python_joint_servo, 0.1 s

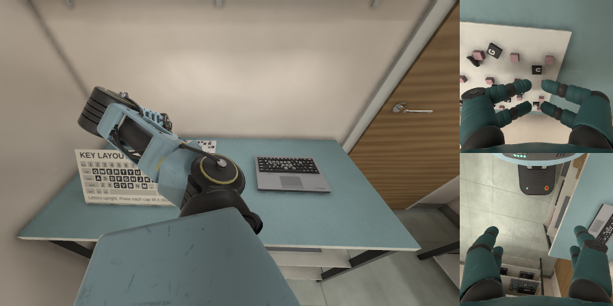R joints 144 19 -89 95 143 -102 -8, 284 -6 1236, 0 0 -100, 0 100 0, 112, tips 19 -66 131, 19 66 131, -19 66 131, -19 -66 131. L joints 70 139 -121 74 -57 38 89, -85 750 831, 5 27 -96, -98 18 0, 11, tips 19 14 109, 19 -14 109, -19 -14 109, -19 14 109. Torso joints 668. Base. Head 77 42. Camera 69 84 1374, 16 72 -68, 98 -22 0
right.servo_j([2.510, 0.325, -1.558, 1.655, 2.501, -1.773, -0.135])
right.gripper.move(0.112)
right.move_thumb(0.019, -0.066, 0.131)
right.move_index(0.019, 0.066, 0.131)
right.move_middle(-0.019, 0.066, 0.131)
right.move_ring(-0.019, -0.066, 0.131)
left.servo_j([1.213, 2.434, -2.120, 1.300, -0.989, 0.662, 1.551])
left.gripper.move(0.011)
left.move_thumb(0.019, 0.014, 0.109)
left.move_index(0.019, -0.014, 0.109)
left.move_middle(-0.019, -0.014, 0.109)
left.move_ring(-0.019, 0.014, 0.109)
torso.move(0.668)
base.move(0.000, 0.000, 0.000)
head.move(1.350, 0.740)

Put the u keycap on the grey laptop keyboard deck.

right.servo_j([2.510, 0.324, -1.558, 1.654, 2.501, -1.773, -0.134])
left.servo_j([1.245, 2.415, -2.155, 1.279, -0.990, 0.644, 1.547])
left.move_middle(-0.019, -0.013, 0.109)
left.move_ring(-0.019, 0.013, 0.109)
head.move(1.348, 0.740)
